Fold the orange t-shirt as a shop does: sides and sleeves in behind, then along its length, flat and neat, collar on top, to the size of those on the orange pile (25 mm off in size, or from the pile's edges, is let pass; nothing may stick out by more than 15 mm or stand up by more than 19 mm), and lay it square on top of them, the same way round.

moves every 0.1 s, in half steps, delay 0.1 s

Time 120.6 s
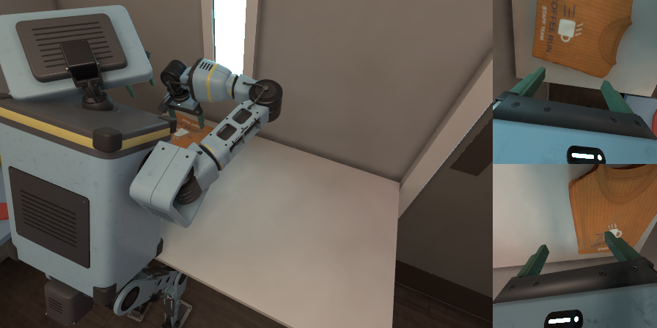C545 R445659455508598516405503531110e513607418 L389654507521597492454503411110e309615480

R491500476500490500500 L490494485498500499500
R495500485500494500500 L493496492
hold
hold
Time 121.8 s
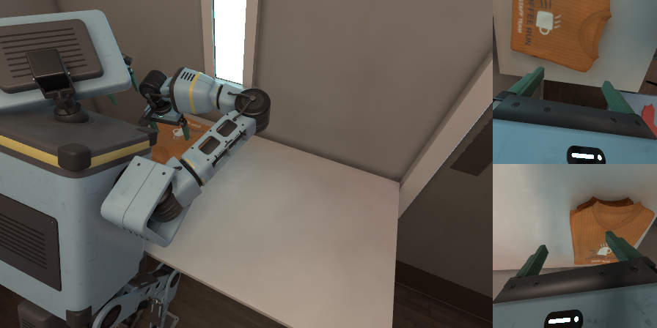C545 R432660434507598516403503525110e503607404 L376653488522597491454502411110e296616465

B446514499
B452512500
B462510500
B474507499
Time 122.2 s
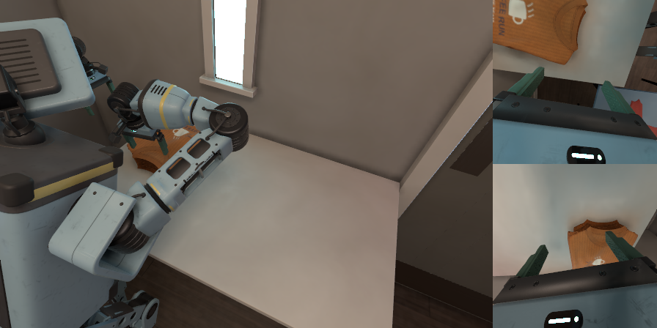C545 R418659415507598516403503525110e489606384 L362653468522597491454503411110e282616445

B488503499
hold
hold
hold
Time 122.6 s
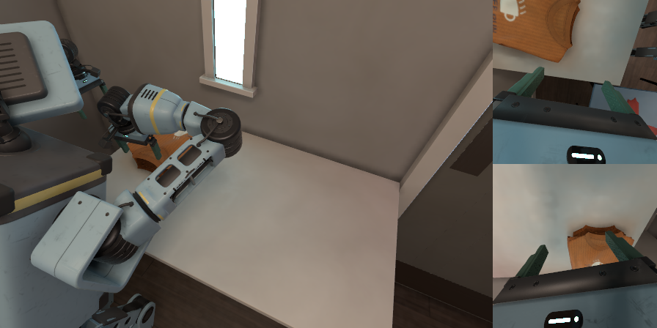C545 R416660411507598516403503525110e485606378 L359653465522597491453503412110e278616439

hold
hold
hold
hold
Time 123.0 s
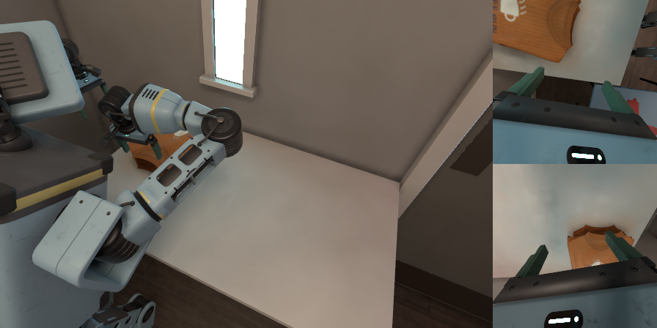C545 R416660411507598516403503525110e485606378 L359653465522597491453502412110e278616440

hold
hold
L497502501498496499500
L495506502494492499497
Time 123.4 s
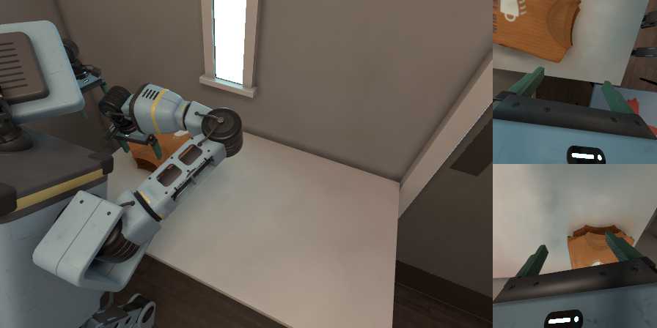C545 R416660411507598516403503525110e485606378 L359653465522597491454502411110e278616440

L493510505490490497500
L491510504489490499497
L491512504489488499500
L490514506488486498497
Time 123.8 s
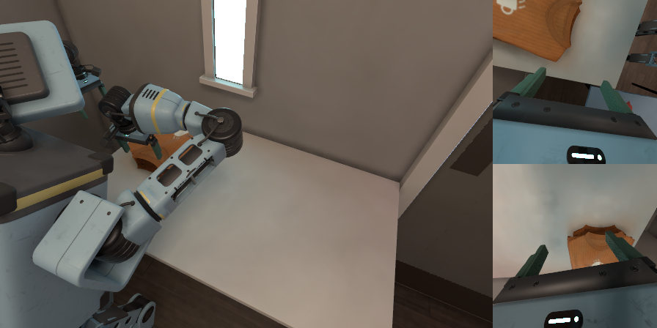C545 R416660411507598516403503525110e485607378 L358655465524596486461497408104e277617439

L489516507486484497500
L487516506484482496496
L487520506482480495500
L489522507481478496496
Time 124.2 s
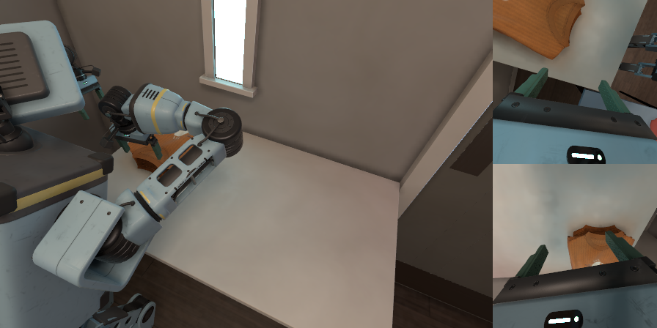C545 R416660411507598516403503525110e485606378 L355659467530593479472487405097e275620439

L490524510480476495500
L490526510478476494496
L489528512478474494500
L491528511478474494495
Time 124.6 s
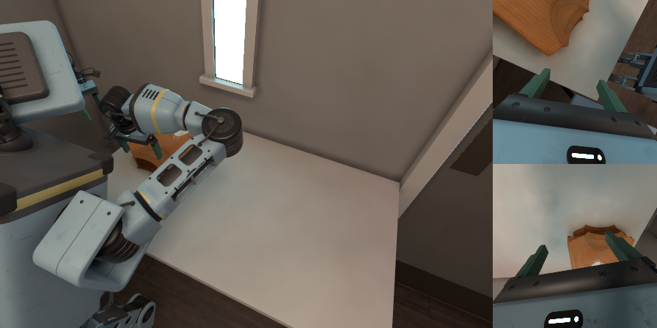C545 R416660411507598516403503525110e485606378 L353664469538588471489473404089e272624438

L493528512477474496500
L496530511477474496496e493512496
L496530511478474494500
L496530511478474494495
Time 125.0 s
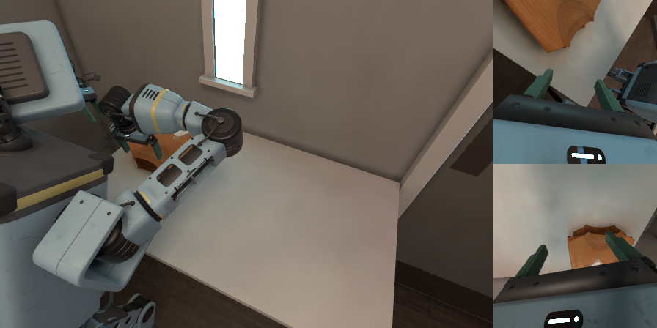C545 R416660411507598516403503525110e485607378 L351671471547581465506457410080e270628437

L499532511478474494500
L501532510478474494496
L503532511478474494500
L506534510478474494496
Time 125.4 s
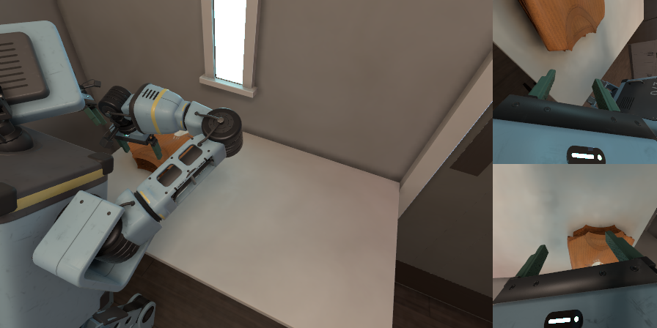C545 R416660411507598516403503525110e485607378 L351677474558572462521442421071e269632436

L506534510478474494500
L506534510478474494495
L507536511478474494500
L509538512478474494496
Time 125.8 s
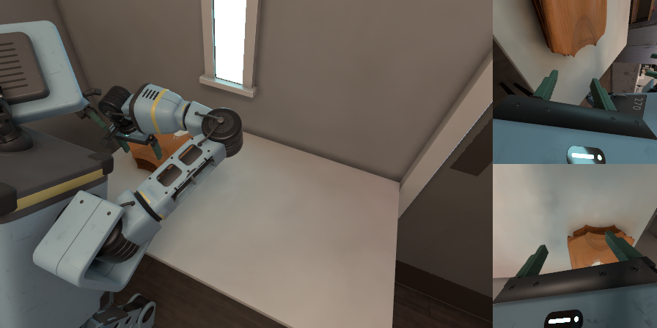C545 R416660411507598516403503525110e485607378 L352685476569563463532429438062e269638436

L511538513478476494500e506518501
L511538513477476496496
L510538515480476495500
L510536515481476496497e503536495
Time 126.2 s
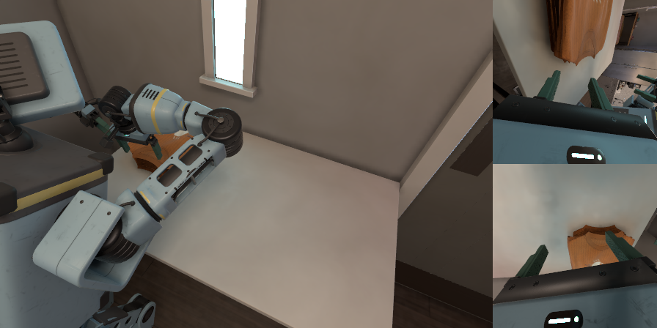C545 R416660411507598516403503525110e485607378 L355694479577554467539418458054e270642436

L511532513484480496500e504540493
L510532510484482496497e506538494
L510528510484482496500e506536494
L508526509488484498500e505534491
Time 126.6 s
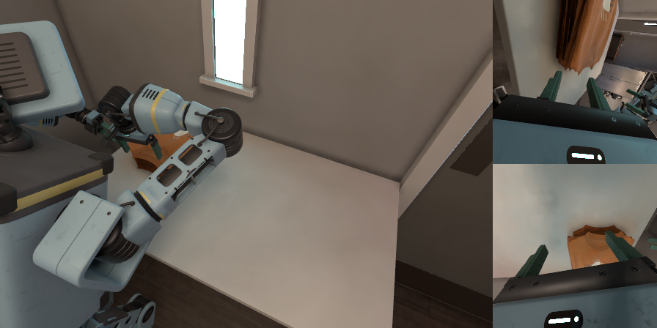C545 R416660411507598516403503525110e485607378 L357701482584547473541412475048e271650435

L508524509489486499500e506528494
L507522508490488497497e506522497
L506520506490490497500e505520496
L506512506492492498500e505516496
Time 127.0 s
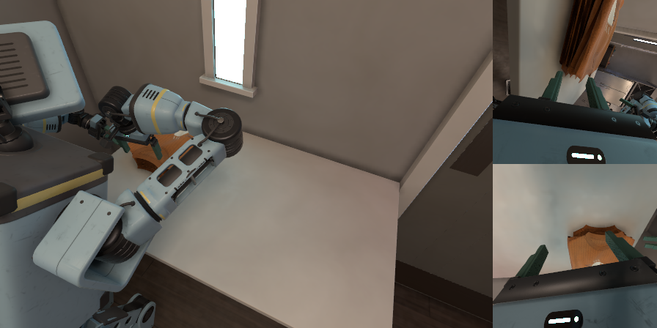C545 R416660411507598516403503525110e485607378 L358706484587543477541410486045e273657434

L503508502e502510497
L502502501500498500500
hold
hold
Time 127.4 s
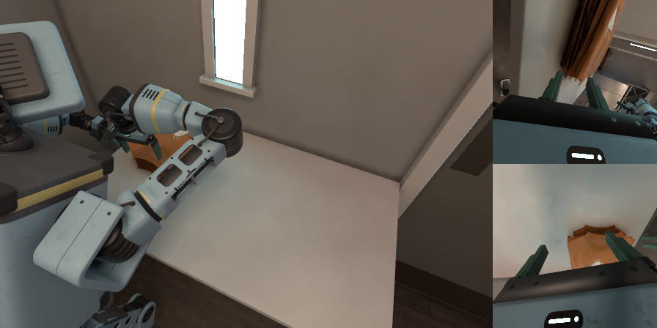C545 R416660411507598516403503525110e485607378 L359707484588542479541409490045e273659433

L503500499
L504500500499502497497
L507500499e510516499
L510500499498502496500e511520497
L513500498498504495500e514518499
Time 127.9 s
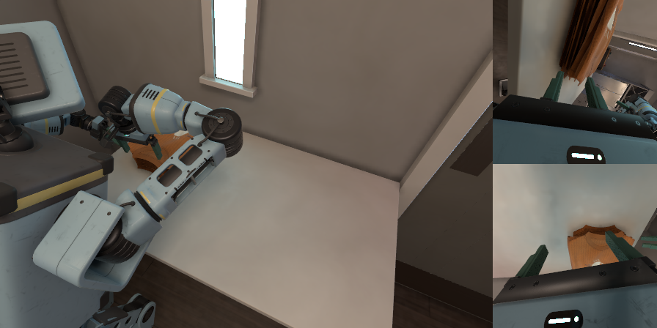C545 R416660411507598516403503525110e485607378 L360707484588541478540409490042e274660433

L515500497498504495495e515516502
L516498495498504495500e514516499
L517498494499504493500
L519500495498502495500
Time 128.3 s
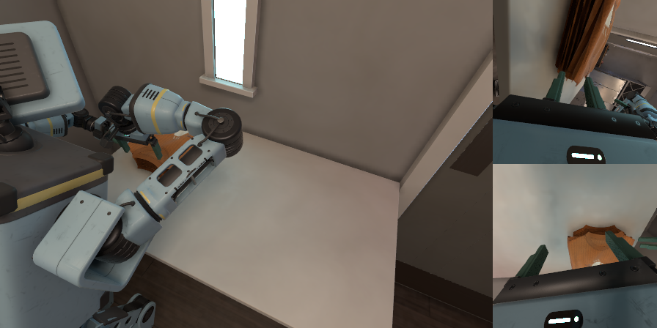C545 R416660411507598516403503525110e485607378 L363707483589537475536407490037e277664433

L519500495498502496500
L522498494e511514497
L522498494e507516495
L520498493
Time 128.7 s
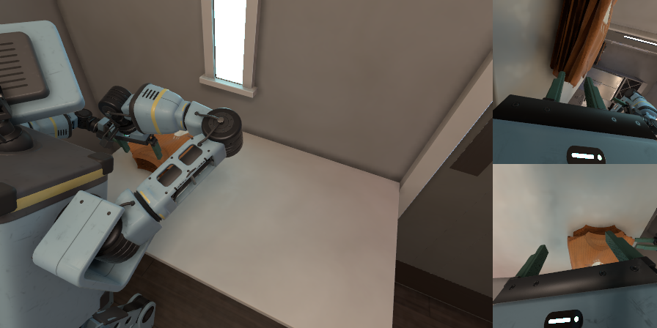C545 R416660411507598516403503525110e485606378 L367707482590534473533406491037e280667433

L519496495
L516494495
L514494496
L509492496
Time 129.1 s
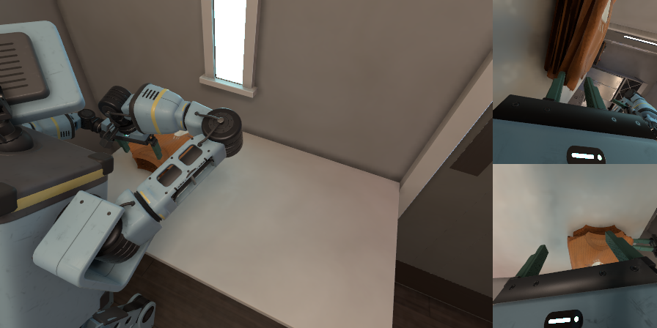C545 R416660411507598516403503525110e485607378 L372706481590534473533406491037e281668433

L508494498
hold
hold
hold
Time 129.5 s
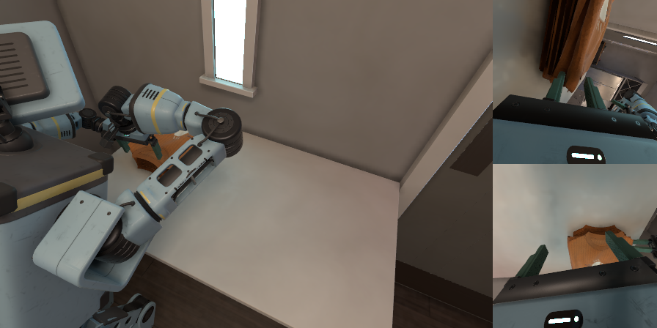C545 R416660411507598516403503525110e485607378 L373705480590534473533406491037e282668433

L501498498
L504496498
L508496498
L510496499500500500503
L511496497
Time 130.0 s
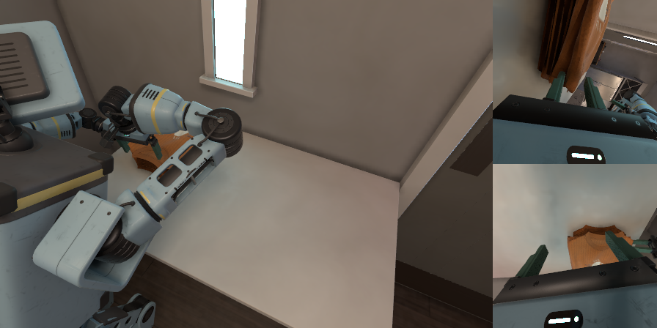C545 R416660411507598516403503525110e485607378 L374704480590534473533406491037e282668433

L509496496
L511496497
L511494497500500500503
L512494495
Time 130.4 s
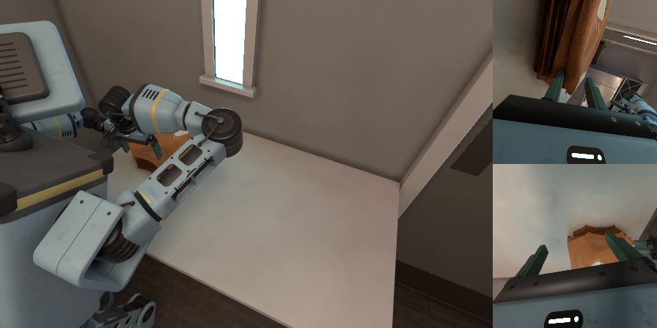C545 R416660411507598516403503525110e485607378 L376704480590534473533406491040e282668434

L512496495
L509498496501500498500
L506498497
hold
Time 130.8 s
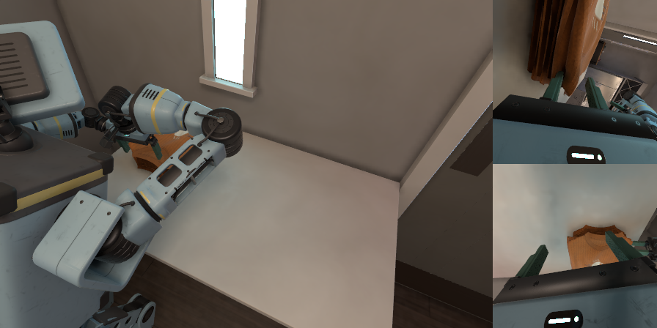C545 R416660411507598516403503525110e485607378 L378702479590534473533406490043e283668434

hold
hold
L502504501500500500494
L502506501499500502486
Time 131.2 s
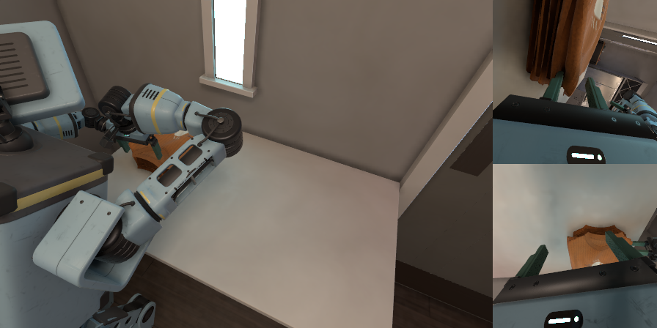C545 R416660411507598516403503525110e485607378 L379702479590534473533406490040e283668434

L500506500
L497504501500500500493
L497504501
L497504501500500500491
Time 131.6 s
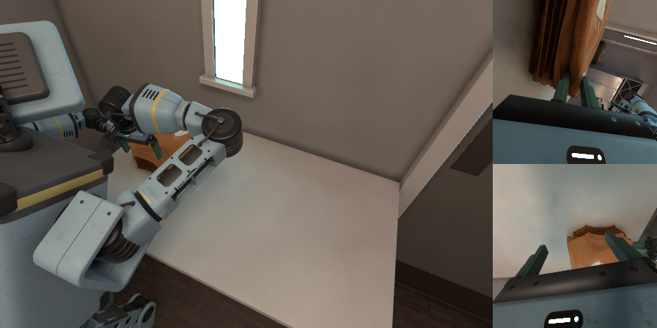C545 R416660411507598516403503525110e485607378 L379704479590534473533406490022e283668434

L497504501
L497504501500500500495
L497504501
hold
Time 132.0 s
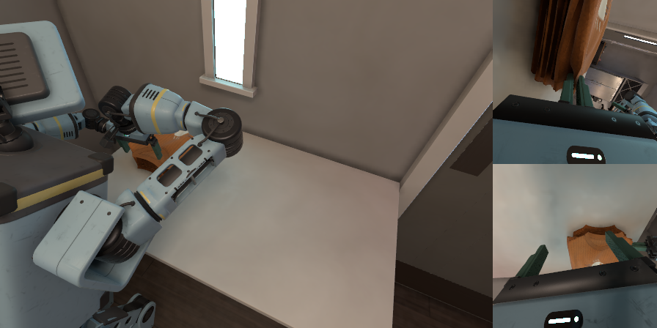C545 R416660411507598516403503525110e485607378 L378705479590534473533406490007e283668434

L499500502
L499498502
hold
hold
hold
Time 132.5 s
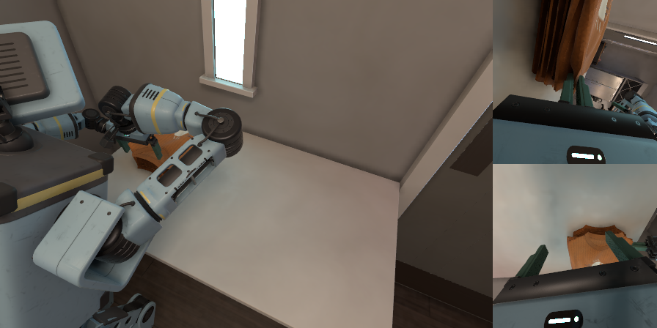C545 R416660411507598516403503525110e485607378 L378705479590534473533406490007e283668434

R501500498500506500500 L498498499
R501502498499512502500 L497494498501500503500
R501504498499516502500 L497490498
R504504498501520503496 L498488496502500504500
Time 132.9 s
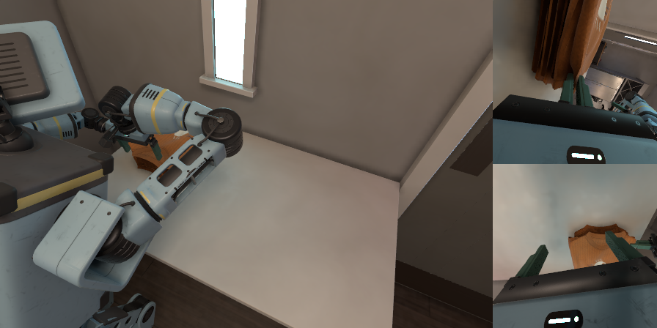C545 R416660411508599515405503531110e485607378 L377704479590536473534407490007e282668434

R505504496501524503500 L496488495
R505504496500528504495 L494486494502500505500
R504506498500530504500 L495488493502500505500
R504508498500532504500 L496488491502500505500
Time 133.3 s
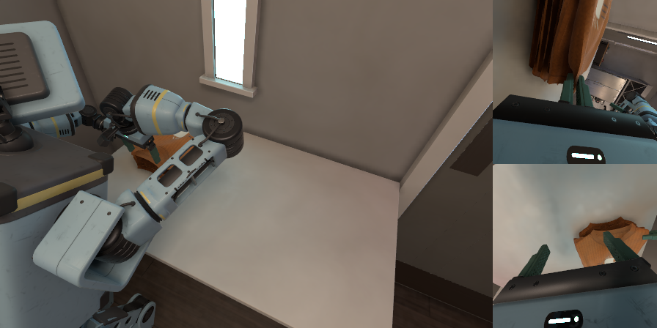C545 R417661410508599514412500548102e485607377 L376701478588539474537408489007e280666434

R502508497500534504500 L494494490502500505500
R502508497500534504495 L494496490502500505500
R502508497500534504500e502496497 L493500484502500505500e485484498
R502508497499534506500e503494495 L492500482502502505500
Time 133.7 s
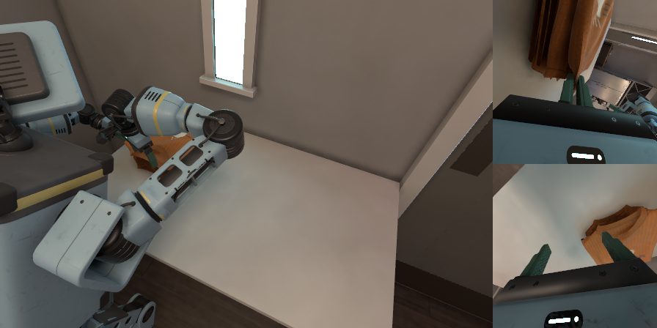C545 R417663410508599512428498569097e486607377 L375700476587543475541410488007e277663433

R502506497499534506500 L493502480502502505495
R502510497500534504495 L494504478502502505500
R501510498500534504500 L492504477502502505500
R499508497500534504500 L493500475502500505500
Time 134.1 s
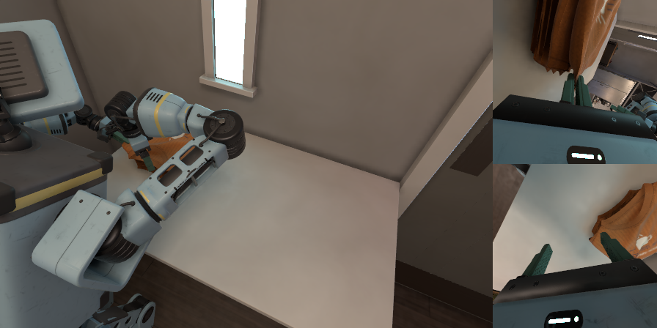C545 R418665409507599509448496585092e486607377 L374700471585547474544411486005e274661432

R499508497500534504500 L493502475502500505500
R501510498500534504495 L494502474502502505500
R500510500500534504500 L494502474502502505500
R500510500500534504497 L495502472502502505500
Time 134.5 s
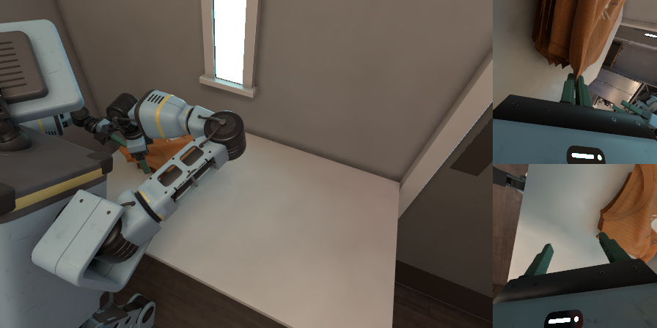C545 R418667409506600508472494596087e487608377 L373700466583550475548414485005e270659430

R498510499500534504500 L493504471502502505500
R499510497500534504500e503500499 L492504473500502504500
R498510499500532504500e503498499 L494504474502502505500
R500510500499532506495e503500499 L496502475502500505500
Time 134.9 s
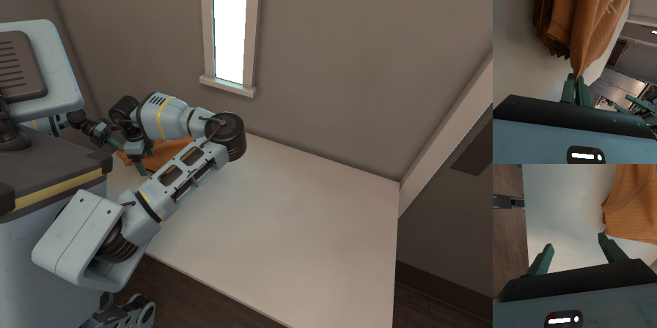C545 R418669408504600506498494600084e487609377 L371701460580554474551416483005e267657429

R500510500500534504500 L496502475502500505500
R500510500500534504500 L496502475502502505500
R498510499499534502500 L495504476502502505500
R500512500499534502495 L496506479
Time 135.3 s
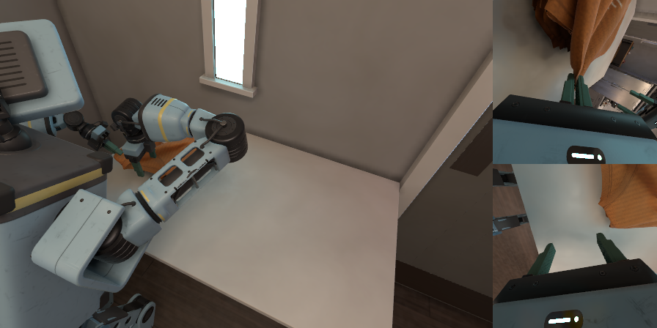C545 R418671408502600505524495597079e488609376 L371702454578557474554418482005e264656428

R497512501499534502500 L496506479501502503500
R497512501499534502500 L497506477502502505500
R496512502500534500500 L496508479502502505500
R495514502500536500495 L496510479502502504500
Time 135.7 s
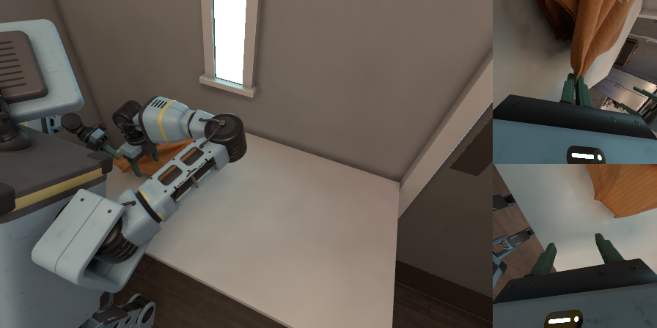C545 R417674408502600503548496587074e487610377 L370703450576560474557420481005e263655427

R494514503499536502500e494496506 L496512479502502504500
R494512503499534502500 L496512479500502504500
R494512503499534502500 L496512479500502504500
R493512505502534501495 L496512479502502505500e496492500
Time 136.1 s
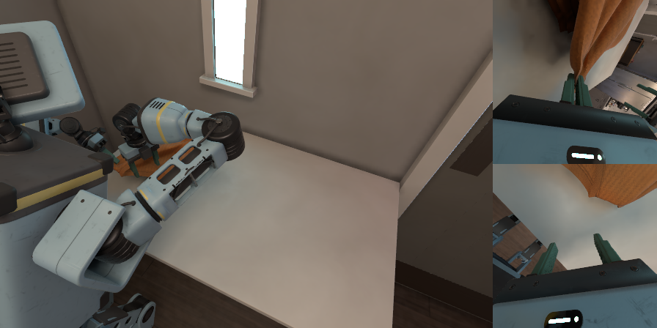C545 R416677409503600502570497571069e485610379 L369706445574562474559422479005e261655426

R493516505502534501500 L496516479e496492500
R491516504499534502500 L497514480502500504500
R491516504499534502500 L496516482502502505500
R491516504499534502495 L496518482
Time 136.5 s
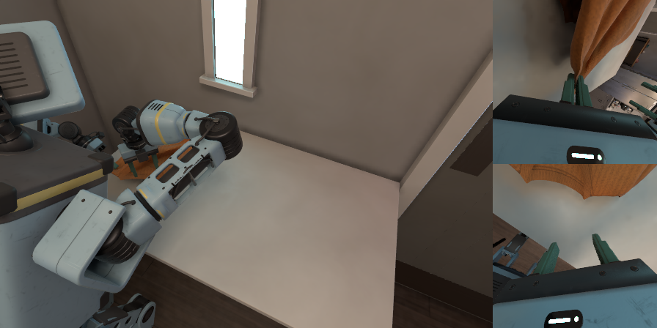C545 R414680410502600502586497551064e484611381 L368709441572565475561424478005e260654425

R490516506499534502500 L497520480502502504500
R488516505500536500500 L497520480502502504500
R488516505500536500500 L498518483502500505500
R487516506499534502495 L498518483
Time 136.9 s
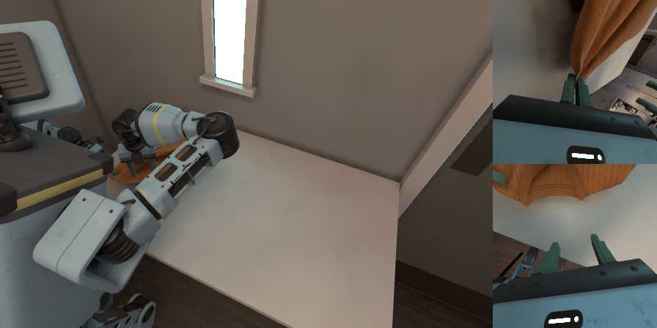C545 R412683411502600501597498526059e482612383 L368713437570567474563426476005e260655425

R489516507499534502500 L497516485501502503500
R489518507499534502500 L497516485501502503500
R487516506501532503500e489498507 L498516487501502503500
R488514505502530501497e489496507 L500514488501500503500
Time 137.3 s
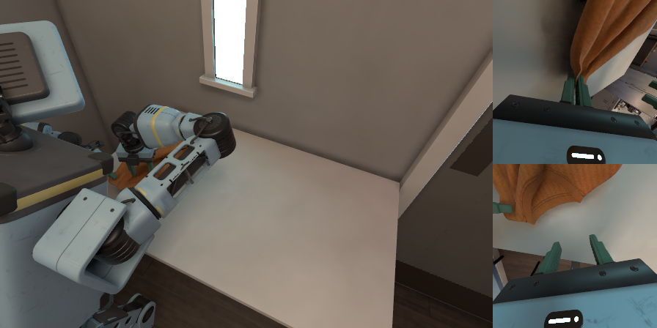C545 R409687413501600500600499500054e479615385 L368717433568569474564427475005e260656425

R490512506500526500500 L500512491501500503500
R493514505500522500500 L499512490501502503500
R494508506500518500500 L498508495501502503500
R496506502499512502500 L498508495501500503500
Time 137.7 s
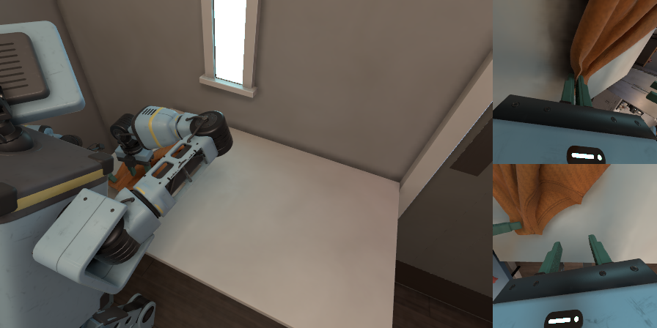C545 R407690414500600500598500481051e477615387 L367719432567570474565428474005e261657425

R497504501500506500500
hold
R498500499500500500500
hold
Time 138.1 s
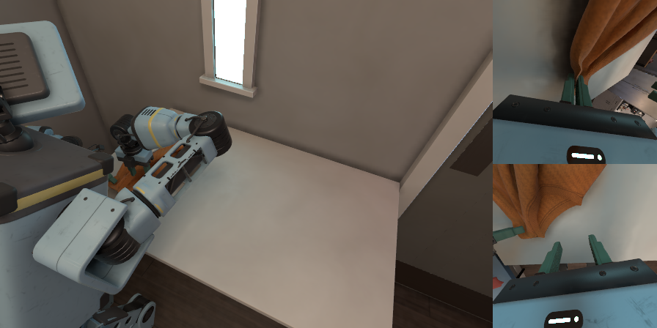C545 R406691414500600500597500477051e476615388 L367720431566570475566429474005e261657425

R500500500 L500500500
hold
hold
L500500500500500500517
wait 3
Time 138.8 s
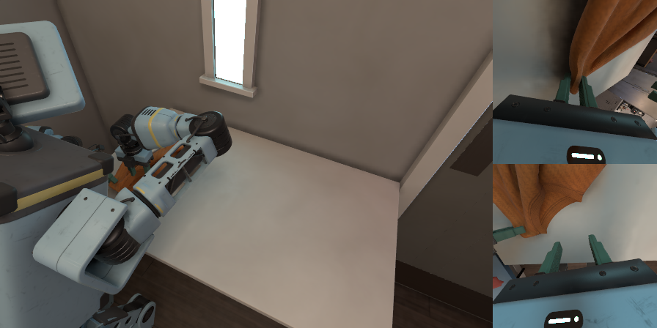C545 R406691414500600500597500477051e476615387 L367720431566570475566429474022e261657425

hold
L497496501
L495490502
L490486506
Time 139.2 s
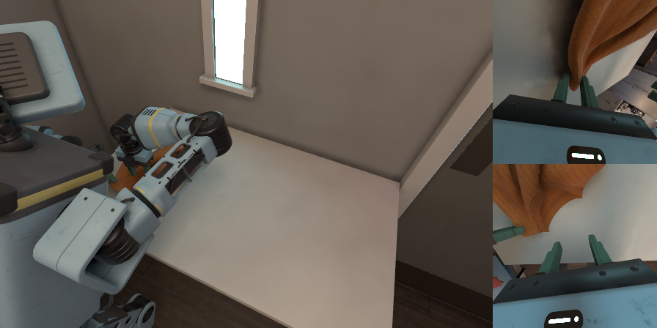C545 R406691414500600500597500477051e476615387 L367720431566570475566429474022e261657424

L484484507
L479482509
L472482512
L466480515
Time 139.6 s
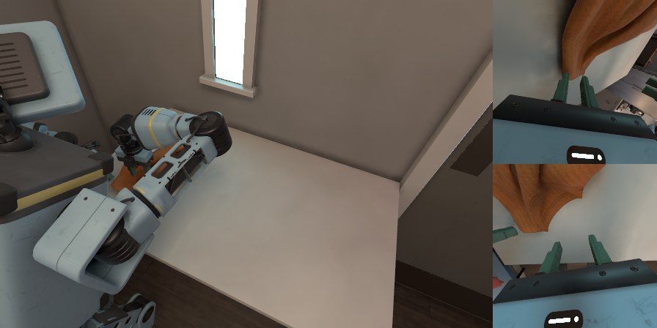C545 R406691414500600500597500477051e476615387 L363716433566570475566429474022e258654423

L463480516500500500503
R495502502 L467480518499500497500
R488504505500502500500 L470478520498500495504
R479508509 L473478524497498494500
